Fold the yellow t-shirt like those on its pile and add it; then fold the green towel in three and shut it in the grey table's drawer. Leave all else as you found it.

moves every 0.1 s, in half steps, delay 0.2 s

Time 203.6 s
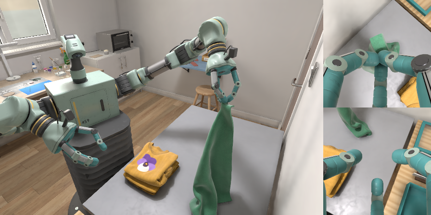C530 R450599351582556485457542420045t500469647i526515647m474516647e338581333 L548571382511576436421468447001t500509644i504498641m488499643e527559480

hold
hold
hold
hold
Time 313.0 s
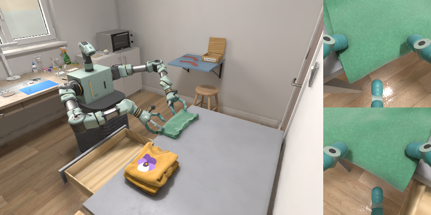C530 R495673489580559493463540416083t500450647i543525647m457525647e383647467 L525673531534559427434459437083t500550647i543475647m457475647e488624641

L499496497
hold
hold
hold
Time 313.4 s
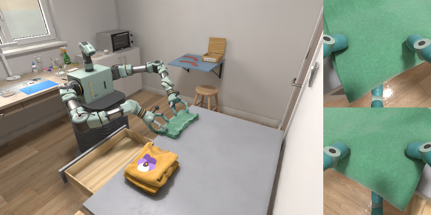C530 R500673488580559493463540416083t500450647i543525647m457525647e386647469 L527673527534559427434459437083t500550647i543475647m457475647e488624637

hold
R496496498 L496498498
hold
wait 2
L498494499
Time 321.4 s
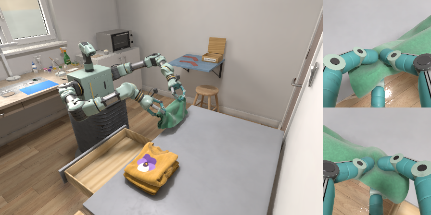C530 R498645485580559493463540416008t500487643i510504642m488505643e386629469 L526645524534559426434459437007t500513645i508498643m487495645e485609635

R430490501 L433490504t500480488i478510484m527513481
R419492501m525488483 L422492506t500479487i477511483m528514480
R412494502 L413494507
R405496504 L406496508t500479487i477511482
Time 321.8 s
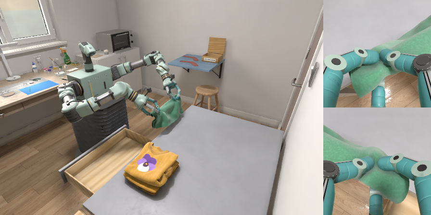C530 R489643485581559493463540416008t500487643i510503642m488505643e379628465 L517643524534558426434459437005t500512645i507498643m488496644e483605637

R404496505 L406496508
R429496505 L430498505
hold
L488500504
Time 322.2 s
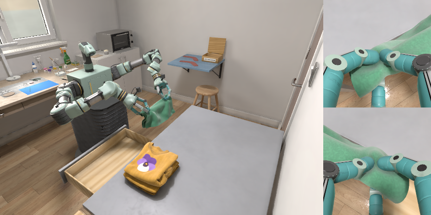C530 R475643485581559493463540416008t500487643i510503642m488505643e368628459 L504643525534558426434459437005t500512645i507499643m488496644e482602639

hold
hold
hold
hold
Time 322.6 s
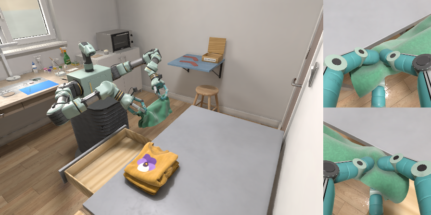C530 R471643486580559493463540416008t500487643i510503642m488505643e364628458 L499643525534559427434459437005t500512645i507498643m488496644e482602639

hold
hold
hold
B500496500
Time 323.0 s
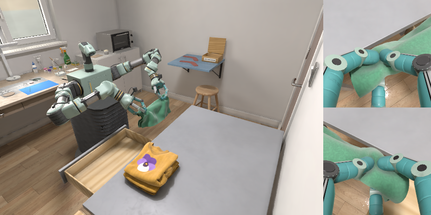C530 R471643486580559493463540416008t500487643i510503642m488505643e364628458 L499643525534559427434459437005t500512645i507498643m488496644e482602639

B500488500
B500476500
B500464500
Ri477489484 B500453499
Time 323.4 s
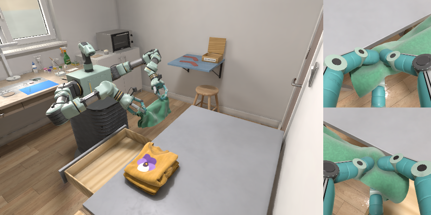C530 R470643484580559493463540416008t500487643i510503642m488505643e363628456 L498643524534558426434459437005t500512645i507498643m488496644e481602637

B500445499
Rt500518490 B500438499
B500433500
Rm525488482 B500429499
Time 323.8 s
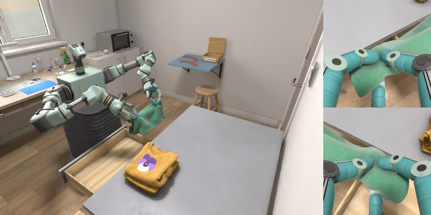C530 R458643467580559493463540416008t500487644i510503642m488505643e353628442 L486643507534559426434459437005t500512645i507498643m488496644e471601622

Rt500519489i476489483 B499428499
B499430499
B500433500
B500439499
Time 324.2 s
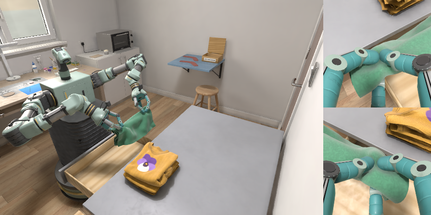C530 R441643444580559493463540416008t500487644i510503642m488505643e336628419 L469643483534559426434459437005t500512645i507498643m488496644e455602600

B500446499
B500455499
B500465500
B500477500
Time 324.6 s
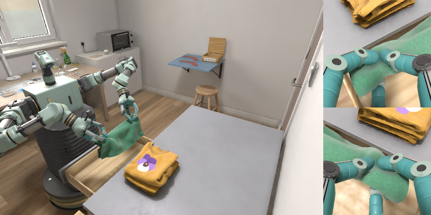C530 R427643424580559493463541417008t500487644i510503642m488505643e321628399 L455643463534559427434460437005t500512645i507498643m488496644e440602579

B500489500
hold
hold
hold
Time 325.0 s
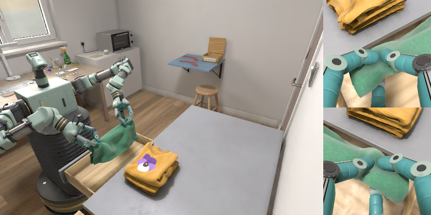C530 R422643417581559493463541417008t500487644i510503642m488505643e316628390 L450643456534559427434460437005t500512645i507498643m488496644e434602571

hold
hold
L499496502
hold
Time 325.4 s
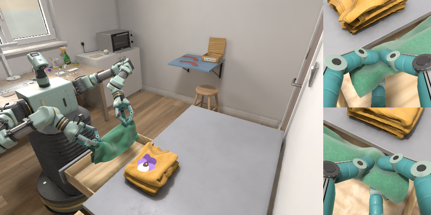C530 R422643418580559492463540416008t500487644i510503642m488505643e315628390 L451643457534559426434459437005t500512645i507498643m488496644e434602571

hold
hold
hold
R497498501 L497498501
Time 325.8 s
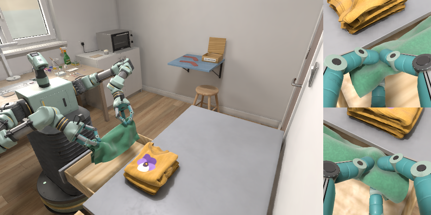C530 R422643418580559492463540416008t500487644i510503642m488505643e315628390 L451643457534559426434459437005t500512645i507498643m488496644e434602571

R499498502
R507512499 L507514499
R516532492 L519532495
R524550489 L529548493
R527556487 L530554491
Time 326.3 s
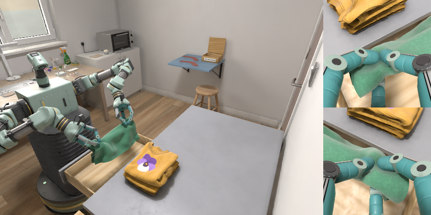C530 R423644418580559492463540416008t500487644i510503642m488505643e316628390 L451644457534559426434459437005t500512645i507498643m488496644e434602570

R524556489 L526556494m528513479
R520554489 L522554494
R515556491 L518556494
R513556490 L516556494
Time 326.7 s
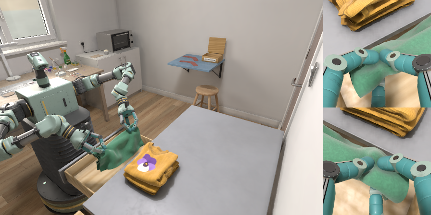C530 R428653415580559493463540416008t500487644i510503642m488505643e318634391 L456654455534559426434459437005t500512645i507498643m488496644e437608568

R510558491 L514558493
R508560490 L511558494e508536482
R508558490 L510558496
R506556492 L508556497
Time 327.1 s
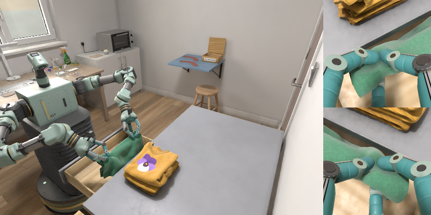C530 R430662414580559493463540416008t500487644i510503642m488505643e319640392 L459662453534559426434459437005t500512645i507498643m488496644e439615566

R505550493 L508550497
R502544496 L504544500
R496536500 L498534504
R490528504 L492528508
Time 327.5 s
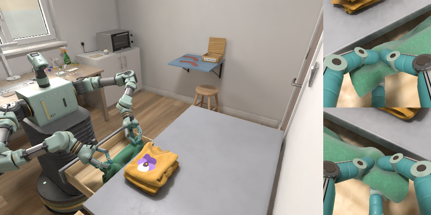C530 R432673413580559493463540416008t500487644i510503642m488505643e319647392 L461673452534559426434459437005t500512645i507499643m488496644e440621564

R480522511 L483522515502500501500
R474518515499500502500 L476518520
R470516520 L473516523
R467516521501500503500 L470516524503500499500
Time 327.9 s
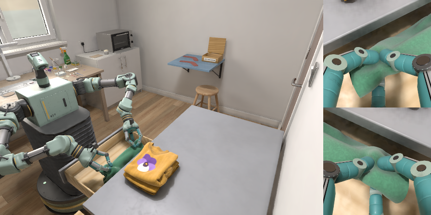C530 R431679413580559492463540416008t500487644i510503642m488505643e318650392 L459679453533559427434459437005t500512645i507499643m488496644e440626564

R474512515 L477512519
R484506508
hold
hold
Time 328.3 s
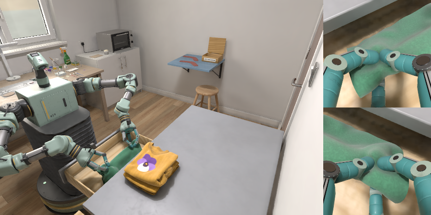C530 R427682417580560493462540416008t500487644i510503642m488505643e316652392 L455682456533560427433460437005t500512645i507498643m488496644e441628567

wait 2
R486502507500500504500 L489500511502500501500
R476506516500500506500 L479504519506498502500
R467510521500500506500 L470510524507498503500e499492502
R467512521501500507500 L470512524507500503500e499492502
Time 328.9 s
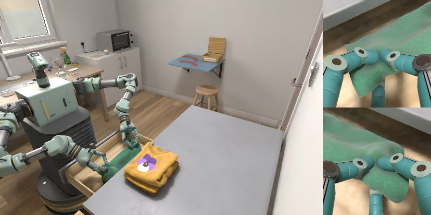C530 R426682417579561493462540417008t500487644i510503642m488505643e315652392 L454682457533560428434460437005t500512645i507498643m488496644e441628567

R469516517501500509500 L474514521507500503500
R471518516501502509500 L476518520507500503500
R474522515501502513500 L477522519511500505500
R476526516502500516500 L477526519515500506500
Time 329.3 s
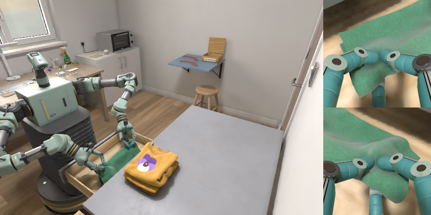C530 R421685421577564493461538417008t500487644i510503642m488505644e314652391 L449685460532564430435462435005t500512645i507499643m488496644e440627568

R479530515502500520500m526487482 L480528516518500508500
R480532511502500520500 L483530515520500509500
R486530507500500520500 L487530510518500508500
R490528504501500518500m526487481 L492530510517500507500
